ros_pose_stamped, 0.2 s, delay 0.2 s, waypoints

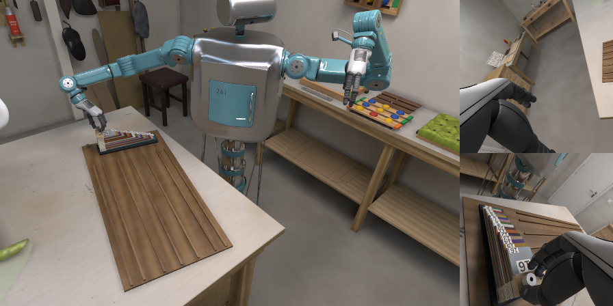R 216 -603 129, 0 0 -100, 16 99 0, 25, tips 15 27 124, 24 67 125, 6 67 125. L 315 411 510, 0 0 -100, -100 0 0, 96, tips 15 12 123, 21 -106 124, 4 -106 125. Base. Camera 1312 241 937, -79 -15 -59, -23 97 5
right_pose: {position: {x: 0.2157, y: -0.6032, z: 0.1287}, orientation: {x: -0.082, y: -0.997, z: 0.000, w: 0.002}}
right_gripper: {position: 0.0252}
right_thumb: {thumb_x: 0.0152, thumb_y: 0.0265, thumb_z: 0.1243}
right_index: {index_x: 0.0237, index_y: 0.0669, index_z: 0.1253}
right_middle: {middle_x: 0.0065, middle_y: 0.0666, middle_z: 0.1252}
left_pose: {position: {x: 0.3147, y: 0.4110, z: 0.5103}, orientation: {x: 0.707, y: -0.707, z: 0.001, w: 0.002}}
left_gripper: {position: 0.0960}
left_thumb: {thumb_x: 0.0151, thumb_y: 0.0120, thumb_z: 0.1231}
left_index: {index_x: 0.0212, index_y: -0.1057, index_z: 0.1242}
left_middle: {middle_x: 0.0041, middle_y: -0.1062, middle_z: 0.1253}
base: {forward: 0.0000, left: 0.0000, turn_left: 0.000}

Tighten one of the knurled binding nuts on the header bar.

right_pose: {position: {x: 0.2148, y: -0.6048, z: 0.1289}, orientation: {x: -0.092, y: -0.996, z: 0.001, w: 0.001}}
right_gripper: {position: 0.0148}
right_thumb: {thumb_x: 0.0152, thumb_y: 0.0315, thumb_z: 0.1243}
right_index: {index_x: 0.0237, index_y: 0.0619, index_z: 0.1253}
right_middle: {middle_x: 0.0065, middle_y: 0.0616, middle_z: 0.1252}
left_pose: {position: {x: 0.3145, y: 0.4112, z: 0.5099}, orientation: {x: 0.707, y: -0.707, z: 0.000, w: 0.000}}
base: {forward: 0.0002, left: 0.0003, turn_left: 0.000}
